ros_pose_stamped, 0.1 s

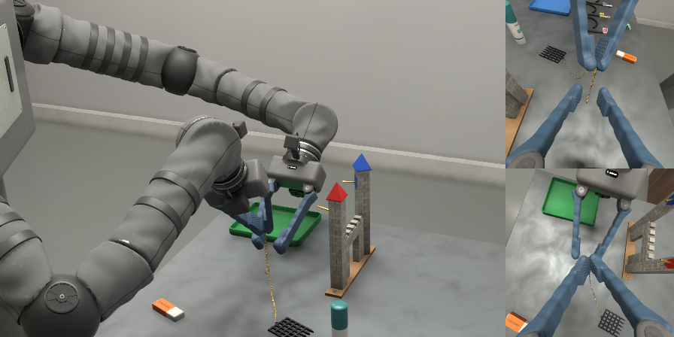R 523 -26 117, 25 51 -82, 97 -8 25, 0. L 531 4 64, -36 -73 -58, -90 44 0, 27. Camera 604 -1285 806, -7 90 -42, 100 4 -6
right_pose: {position: {x: 0.5225, y: -0.0262, z: 0.1166}, orientation: {x: -0.679, y: -0.670, z: -0.284, w: 0.099}}
right_gripper: {position: 0.0000}
left_pose: {position: {x: 0.5312, y: 0.0037, z: 0.0645}, orientation: {x: 0.469, y: -0.754, z: 0.243, w: 0.390}}
left_gripper: {position: 0.0266}

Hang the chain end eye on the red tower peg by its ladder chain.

right_pose: {position: {x: 0.5225, y: -0.0261, z: 0.1166}, orientation: {x: -0.679, y: -0.670, z: -0.284, w: 0.099}}
left_pose: {position: {x: 0.5258, y: -0.0081, z: 0.0669}, orientation: {x: 0.469, y: -0.754, z: 0.244, w: 0.390}}
